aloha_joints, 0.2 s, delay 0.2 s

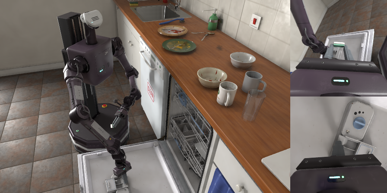R joints 51 42 -102 55 -27 -16 -58, 522 -395 33, 30 -16 -94, -35 -94 4, 0. L joints 19 16 -56 96 -47 -12 -23, 318 -197 276, -7 -89 -44, -69 37 -62, 33. Torso joints 396. Camera 1044 -1098 1352, -38 71 -59, 88 47 0
[0.331, 0.279, -0.984, 1.672, -0.815, -0.204, -0.402, 0.30, 0.891, 0.732, -1.779, 0.953, -0.471, -0.279, -1.013, 0.00, 0.396]

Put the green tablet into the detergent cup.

[0.327, 0.259, -0.969, 1.631, -0.827, -0.154, -0.373, 0.00, 0.922, 0.788, -1.770, 1.043, -0.502, -0.311, -1.005, 0.00, 0.396]
